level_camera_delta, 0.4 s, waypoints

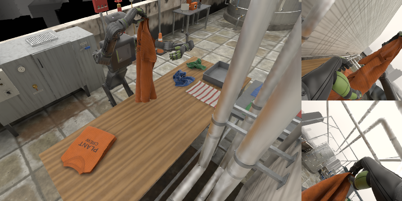R -61 333 1090, 78 40 48, 12 -84 52, 0, tips 16 45 122, 22 61 126, 4 60 125, -13 54 121, -28 56 109. L 126 623 1204, -99 10 -14, -13 6 99, 79, tips 15 0 124, 21 -94 125, 4 -94 125, -13 -95 122, -27 -93 108. Base. Camera 1113, -3 68 73, 100 4 0

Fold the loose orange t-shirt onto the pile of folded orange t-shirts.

R499500500500501500500t502522489i499483493m500491496r500501500l500500500 L500500500500499500499t500499500i500500500m500501500r500500500l499497499 B500500500
